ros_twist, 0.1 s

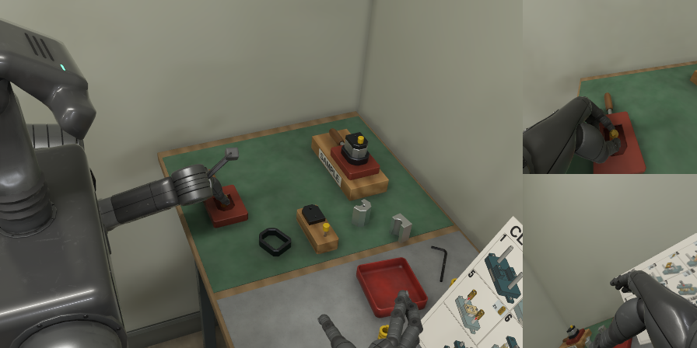R 394 -124 279, 33 93 -13, 89 -27 36, 96, tips 15 -12 123, 21 106 124, 4 106 125, -13 107 122, -28 104 102. L 338 433 40, 50 8 -86, 18 -98 1, 5, tips 17 -31 124, 16 -59 126, 7 -45 63, -10 -43 56, -22 -42 51. Base. Camera 86 -552 955, 26 72 -64, 94 -33 0

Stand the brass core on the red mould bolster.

right_twist: {linear: {x: 0.000, y: 0.000, z: 0.000}, angular: {x: 0.00, y: 0.00, z: 0.00}}
right_gripper: {position: 0.096}
right_thumb: {thumb_x: 0.000, thumb_y: 0.000, thumb_z: 0.000}
right_index: {index_x: 0.000, index_y: 0.000, index_z: 0.000}
right_middle: {middle_x: 0.000, middle_y: 0.000, middle_z: 0.000}
right_ring: {ring_x: 0.000, ring_y: 0.000, ring_z: 0.000}
right_little: {little_x: 0.000, little_y: 0.000, little_z: 0.000}
left_twist: {linear: {x: 0.000, y: 0.000, z: 0.000}, angular: {x: 0.00, y: 0.00, z: 0.00}}
left_gripper: {position: 0.005}
left_thumb: {thumb_x: 0.000, thumb_y: 0.035, thumb_z: 0.010}
left_index: {index_x: -0.001, index_y: -0.036, index_z: 0.010}
left_middle: {middle_x: 0.000, middle_y: 0.000, middle_z: 0.000}
left_ring: {ring_x: 0.000, ring_y: 0.000, ring_z: 0.000}
left_little: {little_x: 0.000, little_y: 0.000, little_z: 0.000}
cmd_vel: {linear: {x: 0.000, y: 0.000}, angular: {z: 0.00}}
